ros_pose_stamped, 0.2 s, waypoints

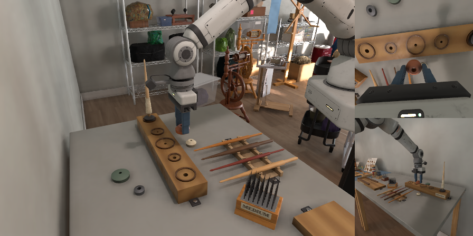R 678 259 902, 0 0 -100, 39 -92 0, 43. Camera 652 905 1258, 6 -89 -45, -100 -5 -3
pose: {position: {x: 0.6783, y: 0.2591, z: 0.9017}, orientation: {x: -0.980, y: -0.197, z: 0.000, w: 0.000}}
gripper: {position: 0.0428}

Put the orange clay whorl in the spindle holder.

pose: {position: {x: 0.6736, y: 0.3160, z: 0.9054}, orientation: {x: -0.972, y: -0.235, z: 0.001, w: 0.000}}
gripper: {position: 0.0328}
